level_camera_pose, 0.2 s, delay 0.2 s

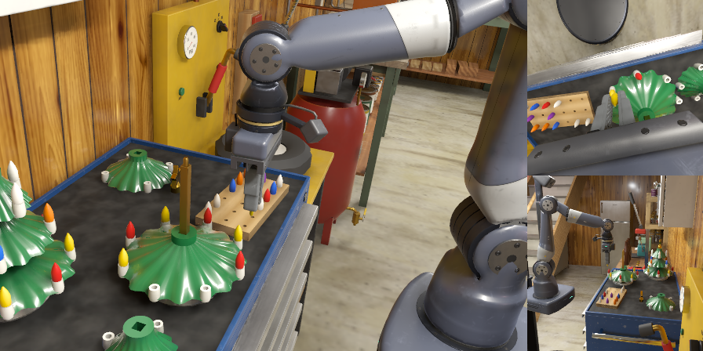R 19 384 660, 0 100 1, -25 1 -97, 12. Base. Camera 529, 4 46 89, 100 -9 0
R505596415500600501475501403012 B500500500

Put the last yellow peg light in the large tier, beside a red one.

R492603392500600500475500403007
